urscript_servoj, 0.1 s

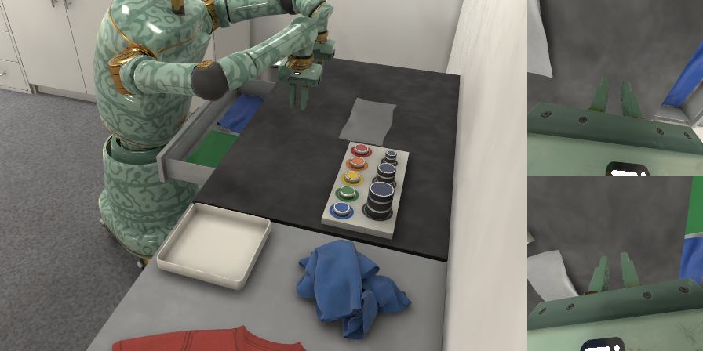R joints 128 23 -88 85 -121 122 -69, 611 -96 860, 0 0 -100, -100 -1 0, 20. L joints 125 21 -84 85 143 -125 19, 610 82 860, 1 0 -100, -100 0 -1, 21. Torso joints 80. Base. Camera 934 -1293 1553, -27 75 -61, 94 33 0
servoj([2.2255, 0.4004, -1.5330, 1.4861, -2.1034, 2.1290, -1.2068]) # right
rq_move(209) # right
servoj([2.1787, 0.3644, -1.4621, 1.4774, 2.4899, -2.1899, 0.3385]) # left
rq_move(207) # left
set_torso([0.080])
set_base([0.000, 0.000, 0.0000])

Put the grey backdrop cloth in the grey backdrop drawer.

servoj([2.1788, 0.3649, -1.4620, 1.4782, 2.4899, -2.1898, 0.3388]) # left
set_base([0.006, 0.005, -0.0004])
